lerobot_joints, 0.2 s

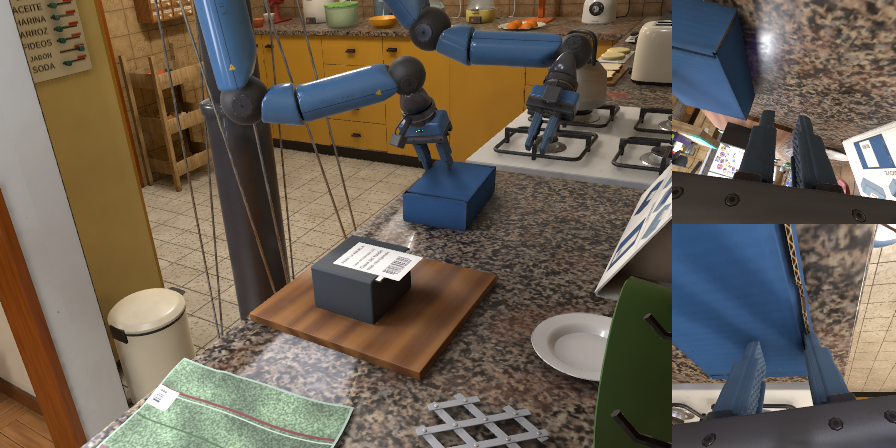R joints -33 -2 103 15 -83 -59, 396 55 79, 12 38 -92, -99 -2 -14, 37. L joints 7 30 58 43 -98 -91, 584 127 119, -9 -70 -71, 99 1 -14, 19. Torso joints 841. Base. Camera 921 -1085 542, -52 74 -43, 83 55 -8
{"right_j1.pos": -32.8, "right_j2.pos": -2.0, "right_j3.pos": 102.8, "right_j4.pos": 14.6, "right_j5.pos": -82.7, "right_j6.pos": -59.4, "right_grip.pos": 40, "left_j1.pos": 7.2, "left_j2.pos": 29.9, "left_j3.pos": 57.7, "left_j4.pos": 43.3, "left_j5.pos": -98.5, "left_j6.pos": -90.9, "left_grip.pos": 20, "t1.pos": 841.1, "forward.pos": 0.0, "left.pos": 0.0, "turn_left.pos": 0.0}

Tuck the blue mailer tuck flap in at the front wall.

{"right_j1.pos": -31.0, "right_j2.pos": 1.4, "right_j3.pos": 99.1, "right_j4.pos": 17.6, "right_j5.pos": -88.1, "right_j6.pos": -59.2, "right_grip.pos": 40, "left_j1.pos": 7.2, "left_j2.pos": 29.9, "left_j3.pos": 57.6, "left_j4.pos": 43.3, "left_j5.pos": -98.5, "left_j6.pos": -90.9, "left_grip.pos": 20, "t1.pos": 841.1, "forward.pos": 0.0, "left.pos": 0.0, "turn_left.pos": 0.0}
